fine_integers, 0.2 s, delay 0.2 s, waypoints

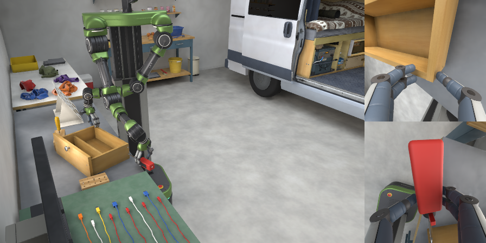R 542 -73 39, 2 -13 -99, 44 -89 12, 34, tips 0 -21 141, 12 30 148, -12 30 148. L 68 -307 113, 44 19 -88, -78 -40 -48, 38, tips 0 30 145, 12 -28 147, -12 -23 145. Base. Camera 2064 -385 1045, -84 32 -43, 36 93 -1
54227,-7331,3920,29360,6845,-177,3428,0,-2147,14134,1152,2991,14803,-1151,2992,14786,6824,-30738,11265,-22998,14237,-4017,3821,0,2974,14545,1152,-2783,14661,-1151,-2331,14523,0,0,0

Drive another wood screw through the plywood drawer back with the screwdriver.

53076,-7981,3550,29224,6797,-585,1979,0,1582,12016,1151,-1083,12914,-1151,-1085,12889,7599,-30251,9645,-23024,14359,-3831,3736,0,2512,14457,1152,-2773,14667,-1152,-3167,15124,-13,-11,-7
